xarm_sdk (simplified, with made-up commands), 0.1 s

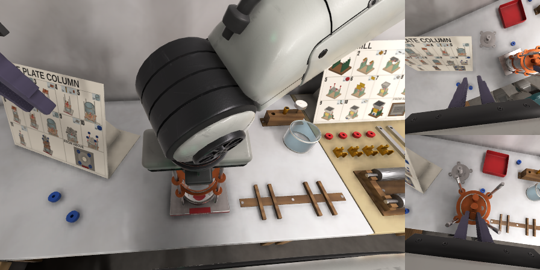R 320 -8 206, 34 -1 -94, -1 -100 0, 20. L 403 279 319, 14 -4 -99, -26 -97 0, 29. Base. Head -4 51. Camera 146 -5 523, 63 -4 -78, -7 -100 0
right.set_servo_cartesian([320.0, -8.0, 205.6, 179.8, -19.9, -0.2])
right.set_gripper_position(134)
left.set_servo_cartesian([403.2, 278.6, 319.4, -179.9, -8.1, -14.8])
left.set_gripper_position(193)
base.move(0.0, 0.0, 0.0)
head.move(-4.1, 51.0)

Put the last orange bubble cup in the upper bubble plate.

right.set_servo_cartesian([319.9, -9.0, 202.6, 179.8, -19.9, -0.2])
right.set_gripper_position(95)
left.set_servo_cartesian([403.1, 278.6, 319.4, -179.9, -8.1, -14.8])
